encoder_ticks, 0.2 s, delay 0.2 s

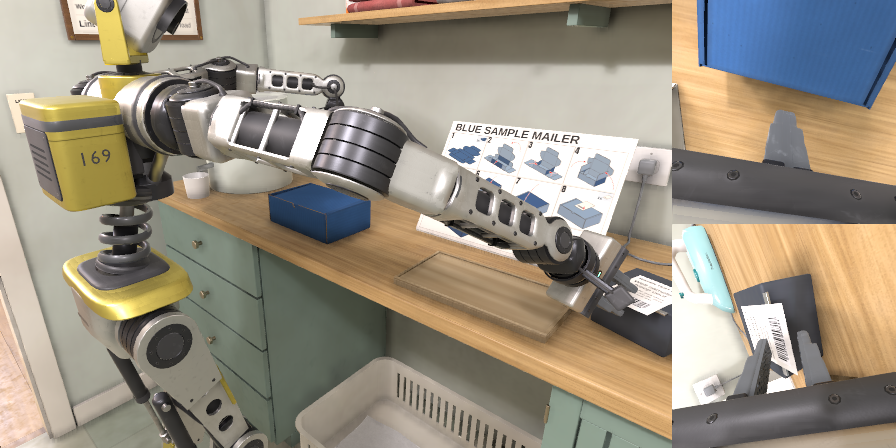R joints 99 90 -130 70 -101 7 -71, 443 -713 941, 73 -36 -58, -56 17 -81, 30. L joints 98 3 -109 46 -66 79 38, 576 24 1008, -1 -11 -99, 3 99 -11, 0. Torso joints 457. Base. Camera -281 -837 1304, 65 67 -36, 71 -70 -2
3176,3075,566,2846,894,2129,1241,30,3164,2080,808,2568,1296,2945,2480,0,457,0,0,2048

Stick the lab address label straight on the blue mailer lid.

3190,3078,589,2849,895,2165,1227,0,3164,2080,808,2568,1296,2945,2479,0,457,0,0,2048
